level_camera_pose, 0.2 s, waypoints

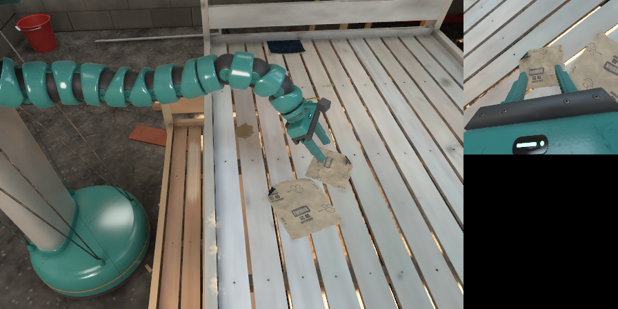R 234 628 600, 60 77 -24, -37 0 -93, 55. Camera 1144, -1 73 68, 100 1 0
R558657400560577476463500407055

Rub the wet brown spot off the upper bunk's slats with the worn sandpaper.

hold
